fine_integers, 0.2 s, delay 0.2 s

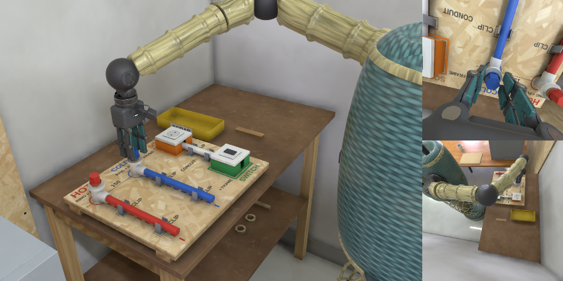R 776 80 121, 0 0 -100, 5 100 0, 37. Base. Camera 10 809 739, 48 -72 -50, -84 -54 -3
77643,7956,12110,-798,-31405,-25,3662,0,0,0

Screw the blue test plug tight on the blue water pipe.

77671,7934,12079,-906,-31395,-29,1336,0,0,-3
